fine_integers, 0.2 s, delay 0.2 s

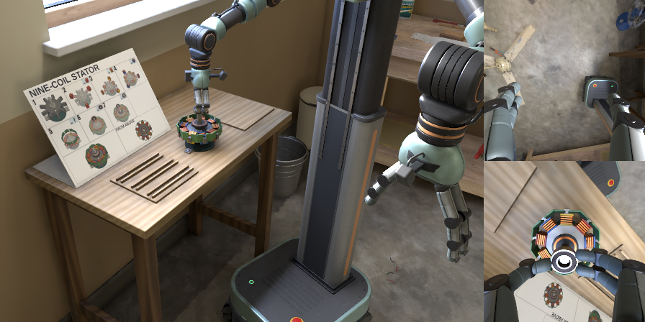R 221 -329 129, 1 -3 -100, 46 89 -3, 31, tips 0 -26 129, 12 23 130, -12 23 130. L 464 547 376, 0 0 -100, 0 -100 0, 126, tips 0 75 145, 12 -74 147, -12 -74 147. Base. Camera 1031 795 835, -56 -63 -54, -76 65 4
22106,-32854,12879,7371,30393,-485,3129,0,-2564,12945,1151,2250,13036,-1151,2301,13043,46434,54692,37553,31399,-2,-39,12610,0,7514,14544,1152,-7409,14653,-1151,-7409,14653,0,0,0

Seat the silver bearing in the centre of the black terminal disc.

22094,-32951,12558,7373,30388,-482,1644,0,-1669,12549,1151,1513,12734,-1152,1623,12763,46429,54675,37561,31404,-2,-20,12610,0,7516,14543,1151,-7410,14652,-1152,-7410,14652,-8,20,3
